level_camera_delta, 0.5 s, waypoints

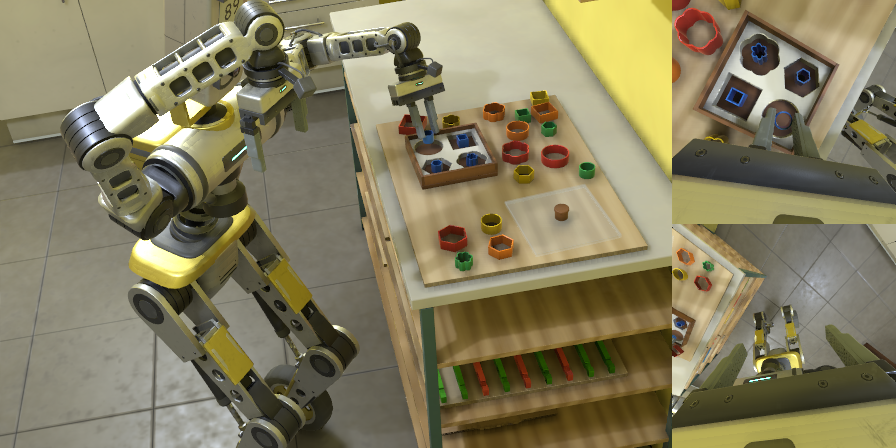R -182 831 1257, 0 100 0, -53 0 -85, 110. L 74 1167 1765, 18 90 -40, -91 0 -41, 24. Base. Camera 1247, -7 62 78, 99 11 0

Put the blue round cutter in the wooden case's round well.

R500500500 L500521502500500500497 B500500500
